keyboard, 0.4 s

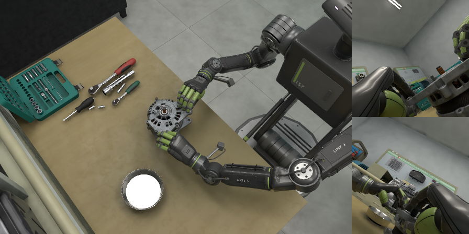R 38 1107 629, -45 46 -77, -23 -89 -40, 14, tips 15 33 124, 21 63 125, 3 61 125, -13 58 122, -28 59 110. L -53 1108 516, -73 45 51, 37 89 -26, 13, tips 14 -32 123, 16 -59 125, 4 -60 125, -12 -54 121, -28 -56 109. Camera 1968, -1 88 47, 100 1 0

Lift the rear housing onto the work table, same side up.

R> r3 x14 L> r3 x12 index 0 1 -1
